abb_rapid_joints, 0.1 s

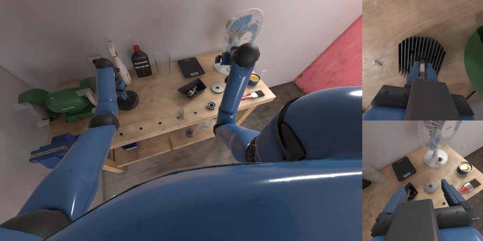R joints 23 27 133 0 -110 0, 553 -416 1178, 71 -30 -64, -39 -92 0, 94. L joints -5 53 49 0 -102 157, 707 166 953, 0 0 -100, 47 88 0, 21. Torso joints 678. Camera 92 -20 1585, 46 -15 -88, -32 -95 0
T_ROB_R: MoveAbsJ [23.1,27.3,132.6,0.3,-109.9,0.1], vmax, fine, tool0;
T_ROB_R: g_MoveTo 94.0;
T_ROB_L: MoveAbsJ [-4.6,52.7,48.6,-0.1,-101.6,156.6], vmax, fine, tool0;
T_ROB_L: g_MoveTo 21.2;
Set_torso [677.8];

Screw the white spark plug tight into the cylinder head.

T_ROB_L: MoveAbsJ [-4.6,52.7,48.4,0.0,-101.4,167.2], vmax, fine, tool0;
T_ROB_L: g_MoveTo 8.2;
